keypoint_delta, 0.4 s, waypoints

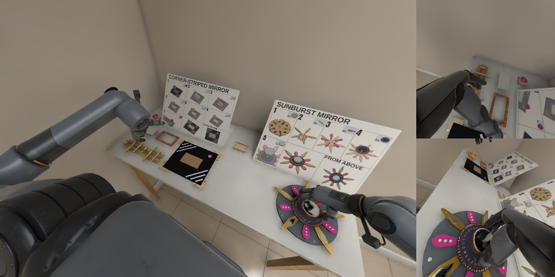R 381 567 169, 0 100 -2, -60 2 80, 51, tips 16 11 124, 27 80 125, 6 79 124, -13 41 59. L -255 448 469, 32 71 63, 89 -45 6, 96, tips 17 13 122, 29 -106 123, 6 -107 125, -18 -107 121. Base. Camera 613, 0 74 67, 100 0 0

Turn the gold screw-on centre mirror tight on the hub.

R500503500449500501544500499t503514499i499492499m500495499r500501498 L501500500499501502499500500t500500500i500500500m500500500 B500500500
